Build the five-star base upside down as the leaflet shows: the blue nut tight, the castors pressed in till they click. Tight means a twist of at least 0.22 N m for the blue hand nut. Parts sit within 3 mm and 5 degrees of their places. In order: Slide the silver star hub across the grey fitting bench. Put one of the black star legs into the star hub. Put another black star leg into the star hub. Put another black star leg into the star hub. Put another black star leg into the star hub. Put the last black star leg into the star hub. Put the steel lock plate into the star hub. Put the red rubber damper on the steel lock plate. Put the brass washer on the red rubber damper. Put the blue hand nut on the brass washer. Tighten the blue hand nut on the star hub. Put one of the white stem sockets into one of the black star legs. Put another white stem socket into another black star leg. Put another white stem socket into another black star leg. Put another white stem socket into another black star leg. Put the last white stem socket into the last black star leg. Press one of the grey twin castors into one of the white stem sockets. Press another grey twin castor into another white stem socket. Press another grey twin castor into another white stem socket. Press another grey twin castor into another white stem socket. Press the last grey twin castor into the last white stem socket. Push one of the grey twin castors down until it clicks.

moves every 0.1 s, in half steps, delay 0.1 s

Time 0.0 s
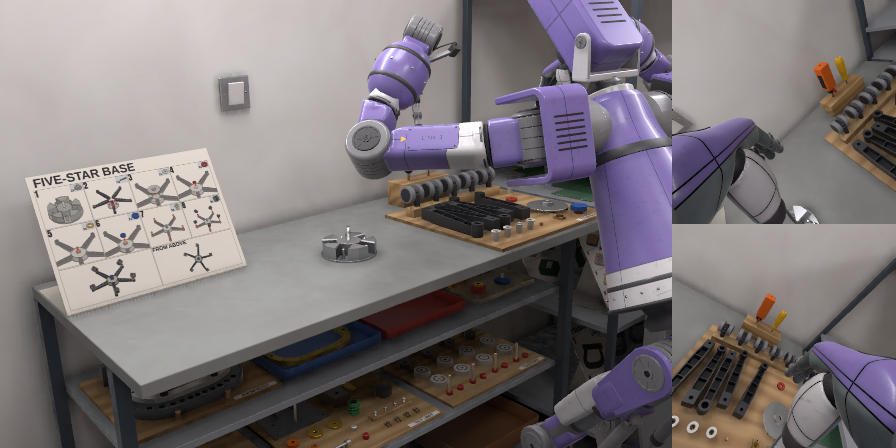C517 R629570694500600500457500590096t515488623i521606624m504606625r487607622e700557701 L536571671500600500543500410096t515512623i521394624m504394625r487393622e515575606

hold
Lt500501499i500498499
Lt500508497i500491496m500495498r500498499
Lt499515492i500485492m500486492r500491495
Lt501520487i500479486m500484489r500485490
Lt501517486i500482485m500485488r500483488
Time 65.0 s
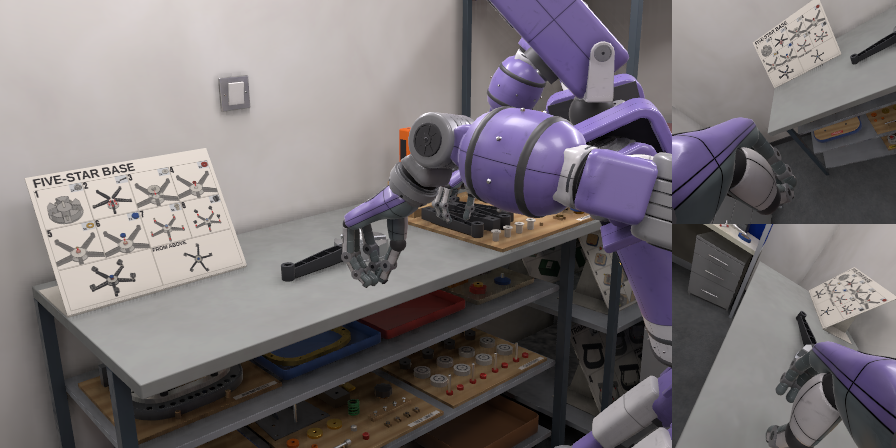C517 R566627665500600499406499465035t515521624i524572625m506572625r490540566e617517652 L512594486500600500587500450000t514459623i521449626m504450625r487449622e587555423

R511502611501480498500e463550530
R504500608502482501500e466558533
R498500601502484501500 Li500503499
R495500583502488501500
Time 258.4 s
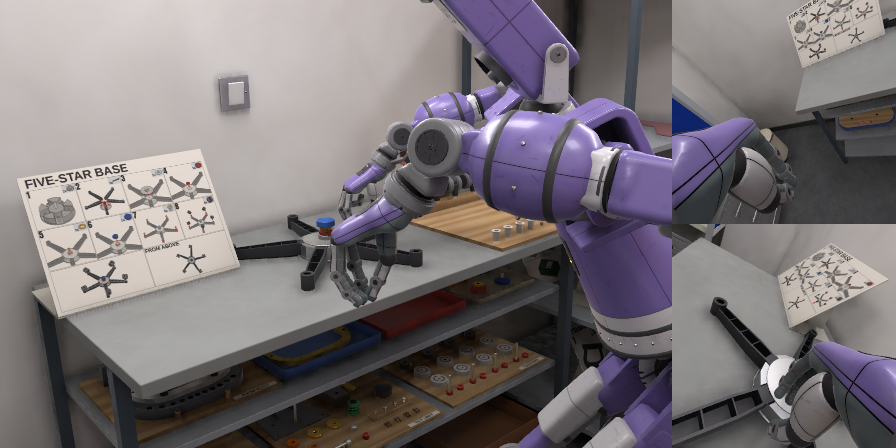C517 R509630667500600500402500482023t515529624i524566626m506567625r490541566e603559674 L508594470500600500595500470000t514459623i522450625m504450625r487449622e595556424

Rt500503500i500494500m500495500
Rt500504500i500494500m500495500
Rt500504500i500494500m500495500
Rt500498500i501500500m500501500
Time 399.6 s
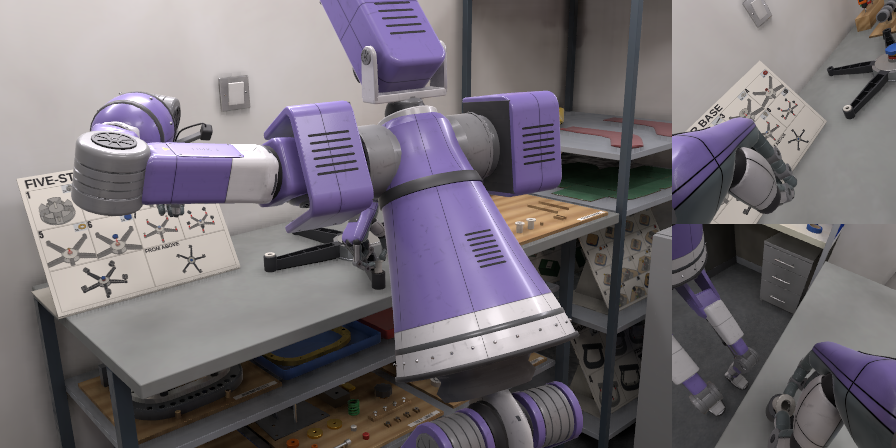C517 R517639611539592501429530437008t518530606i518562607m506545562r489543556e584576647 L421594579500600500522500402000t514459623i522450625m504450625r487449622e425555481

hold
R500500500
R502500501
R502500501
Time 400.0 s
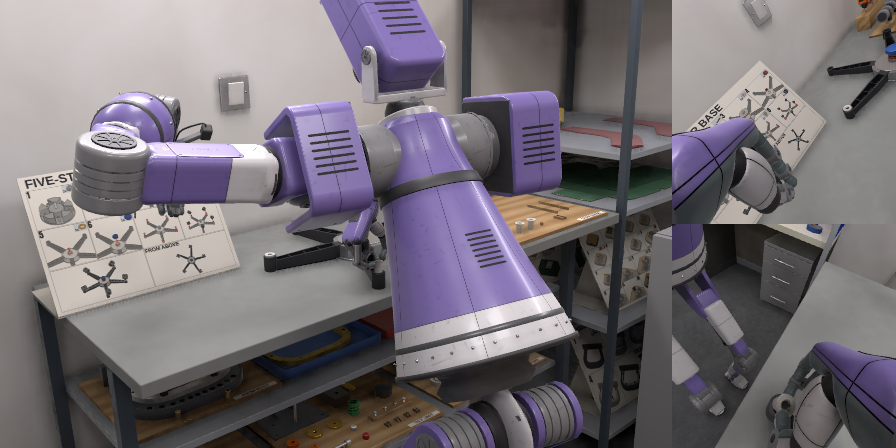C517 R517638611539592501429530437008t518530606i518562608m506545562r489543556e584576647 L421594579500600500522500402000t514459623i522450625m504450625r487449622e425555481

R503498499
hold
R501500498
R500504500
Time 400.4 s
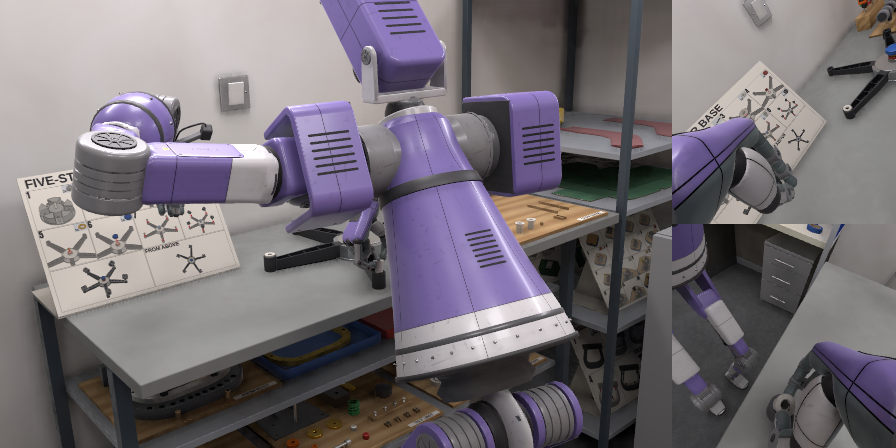C517 R517638611539592501429530437008t518531606i518562608m506545562r489543556e584576647 L421594580500600500522500402000t514459623i522450625m504450625r487449622e425555481

hold
R501504498
R501504498
hold
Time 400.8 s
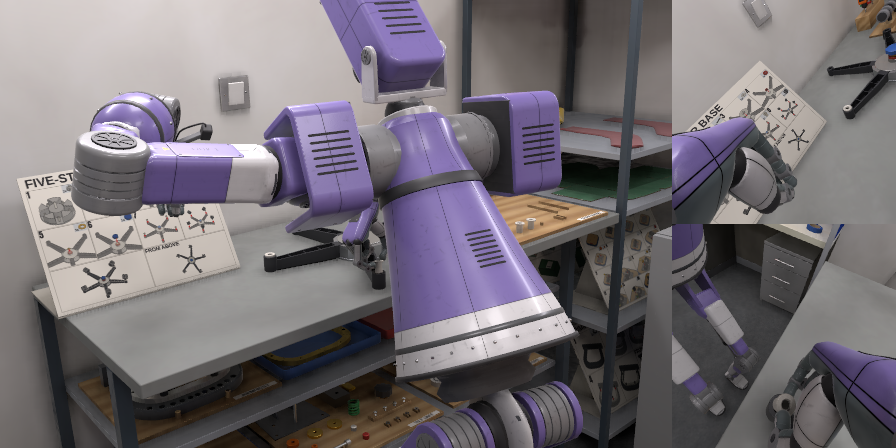C517 R517639611539592501429530437008t518531606i518562608m506545562r489543556e584576647 L421594580500600500522500402000t514459623i522450625m504450625r487449622e425555481

R499500497
hold
R498502499
R500504500
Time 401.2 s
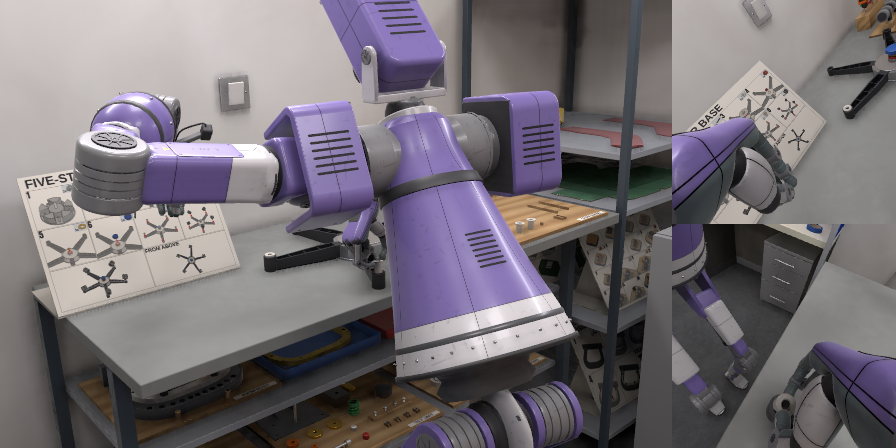C517 R517638611539592501429531437008t518531606i518562608m506545562r489543556e584576647 L421594580500600500522500402000t514459623i522450625m504450625r487449622e425555481

R500504500
R500506500
R499504497
R498500499
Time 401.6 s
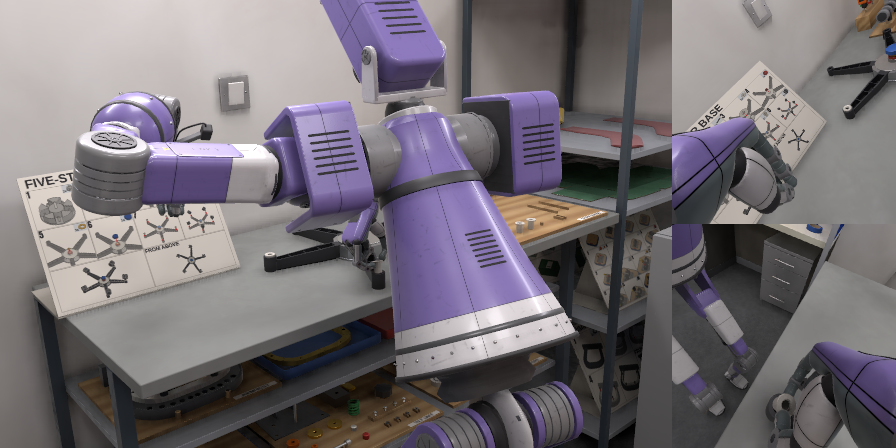C517 R516639611539592501429530437008t518530606i518562608m506545562r489543556e584576647 L421594580500600500522500402000t514459623i522450625m504450625r487449622e425555481

R500500500
R499502502
R499504502
R500504500
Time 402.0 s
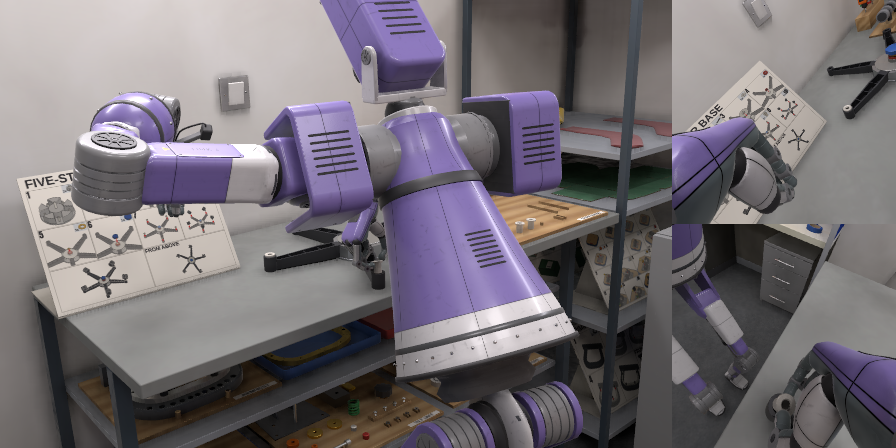C517 R516639611539592501429530437008t518531606i518563608m506545562r489543556e584576647 L421594579500600500522500402000t514459623i522450625m504450625r487449622e425555481

hold
R501504498
R500504500t500502499i501495498
R500504500
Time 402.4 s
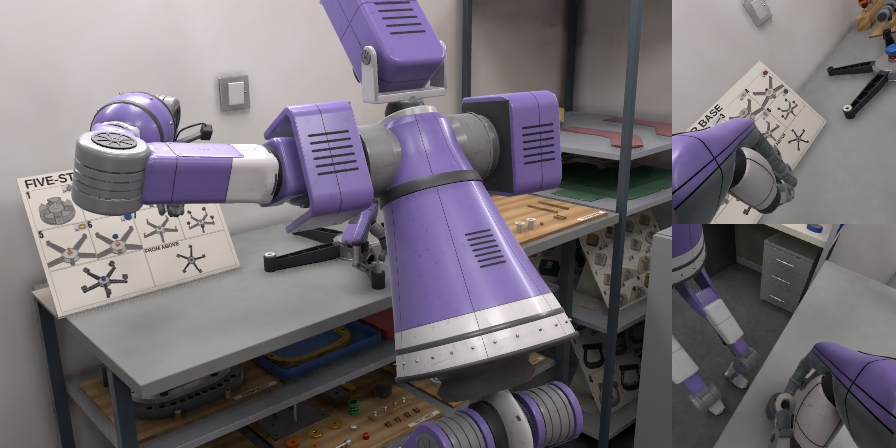C517 R516640611539592501429531437008t518531606i518563608m506545562r489543556e584576647 L421594580500600500522500402000t514459623i522450625m504450625r487449622e425555481

R500502500
R500504500
hold
R500504500
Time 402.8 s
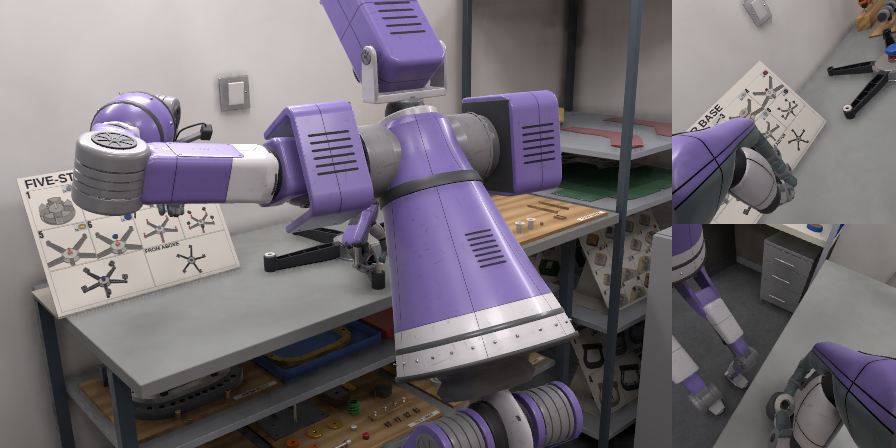C517 R516640611539592501429530437008t518530606i518562608m506545562r489543556e584577647 L421594580500600500522500402000t514459623i522450625m504450625r487449622e425555481

R500504500
R500506500
hold
R499506502
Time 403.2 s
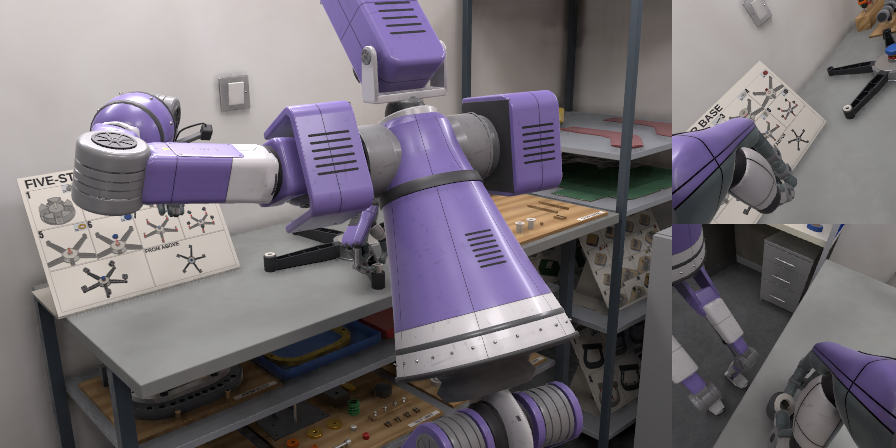C517 R516641611539592501429530437008t518530606i518562608m506545562r489543556e583577647 L421594579500600500522500402000t514459623i522450625m504450625r487449622e425555481

hold
R502504501500498500500
R502504501
hold
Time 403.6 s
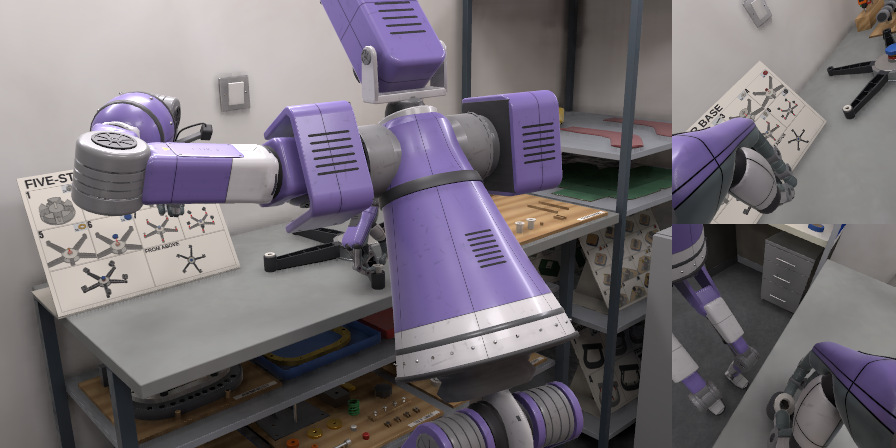C517 R517641611539592501429530436008t518530606i518562608m506545562r489543556e583577647 L421594579500600500522500402000t514459623i522450625m504450625r487449622e425555481

hold
R499504502
hold
R500500500
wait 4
R500490500
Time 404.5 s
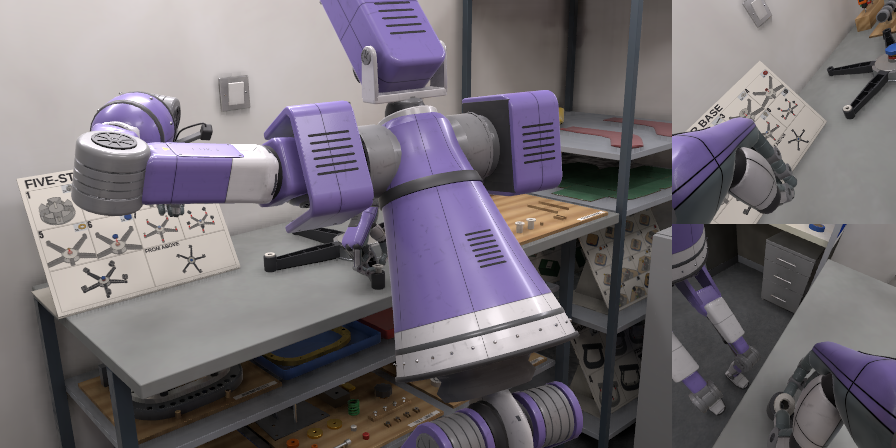C517 R516641611539592501429531436008t518530606i518562608m506545562r489543556e583577647 L421594579500600500522500402000t514459623i522450625m504450625r487449622e425555481

R500478500
R500474500i501494497
R500478500
hold
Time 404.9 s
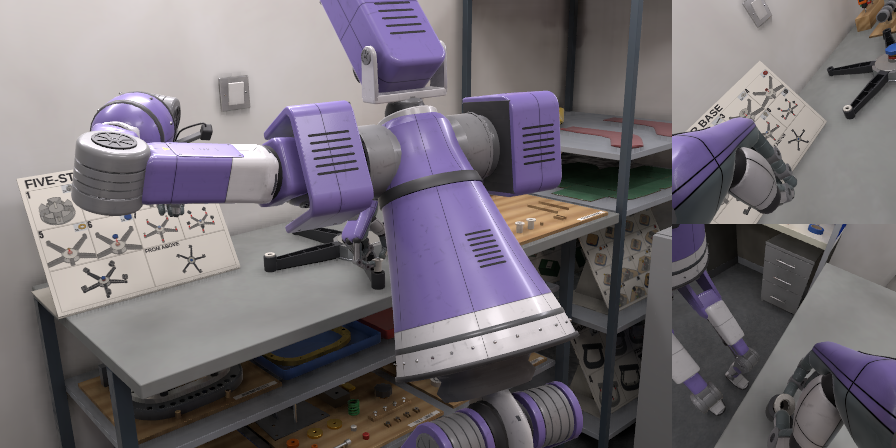C517 R516637611538592501429530436008t518530607i518562608m506545562r489543556e584576647 L421594580500600500522500402000t514459623i522450625m504450625r487449622e425555481

R500496500
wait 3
R500502500497502497500
R499504497497502492500
R499506497497502492500
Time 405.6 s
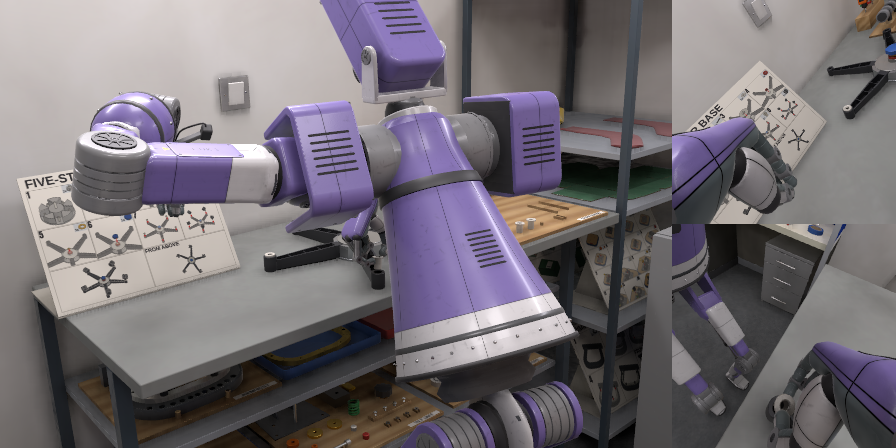C517 R517636611539592501429531436008t518530607i518562608m506545562r489543556e583575648 L421594579500600500522500402000t514459623i522450625m504450625r487449622e425555481

R499504497499502493500
R499504497496502494500
R499504497498502495500
R500508500
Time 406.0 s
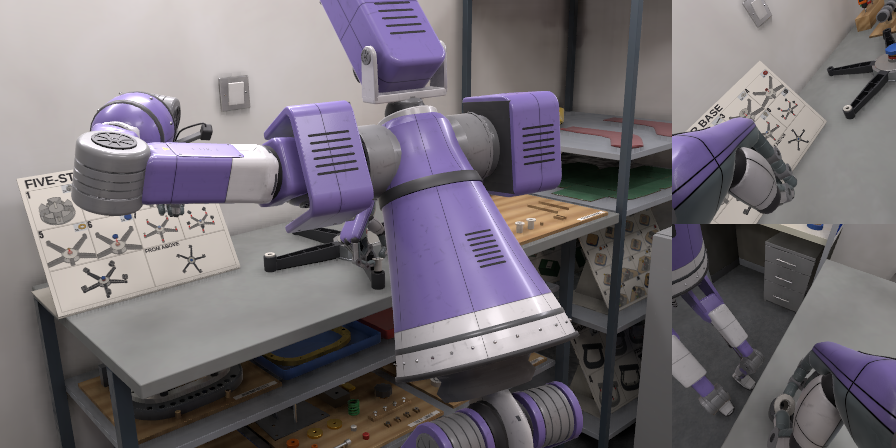C517 R517637610544590498430533437008t518530607i518562608m506545562r489543556e581576648 L421594579500600500522500402000t514459623i522450625m504450625r487449622e425555481

R500510500
R500512500
R501512498
R500500500
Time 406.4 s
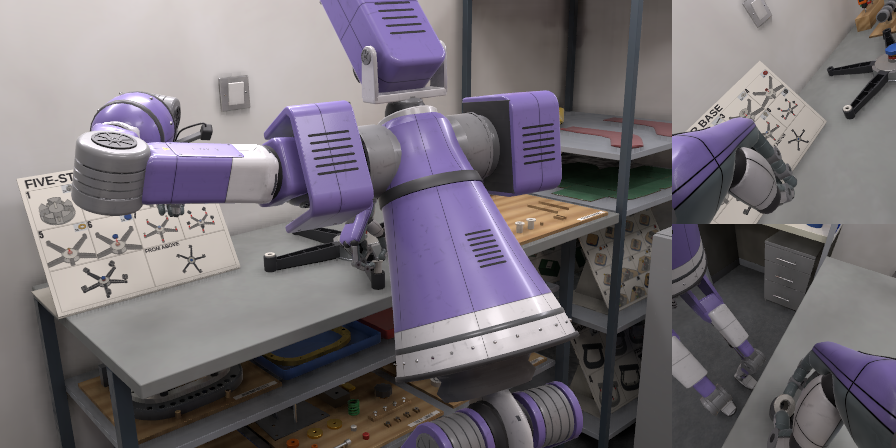C517 R516638610545589498430534437008t518530607i518562607m506545562r489543556e580576648 L421594580500600500522500402000t514459623i522450625m504450625r487449622e425555481

R501498498t498502498i501496499m500500501
Rm500499502r501499501
hold
hold
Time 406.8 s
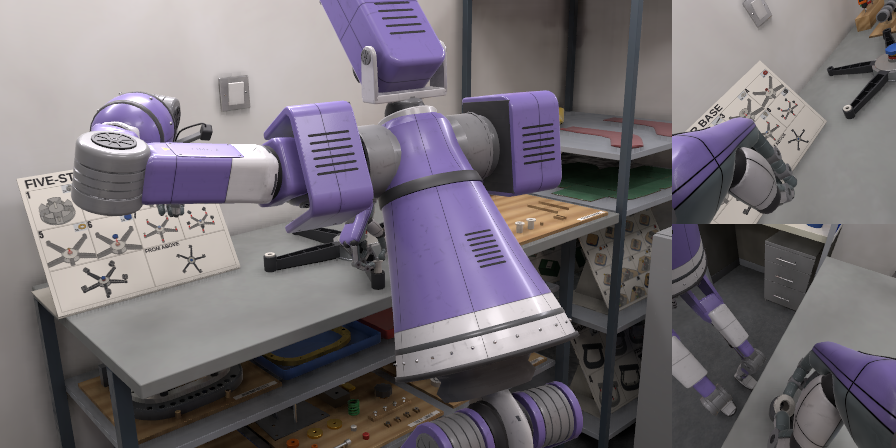C517 R516638610545589498430534437008t517530607i518561607m506545563r489543556e580576648 L421594579500600500522500402000t514459623i522450625m504450625r487449622e425555481

Rt499503498m500500499r500501500
hold
R501502498
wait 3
R501504498
R500506500
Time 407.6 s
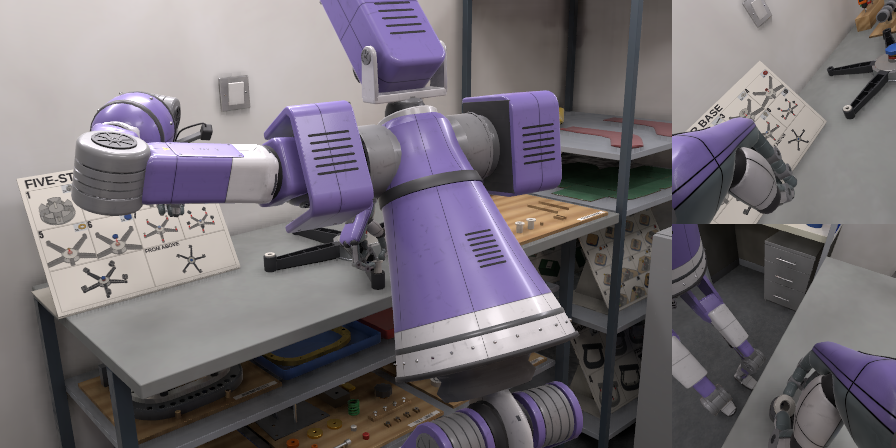C517 R516638610545589498430534437008t517530607i518562607m506545563r490543556e580576648 L421594580500600500522500402000t514459623i522450625m504450625r487449622e425555481

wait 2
R501504498
hold
R502502501
hold
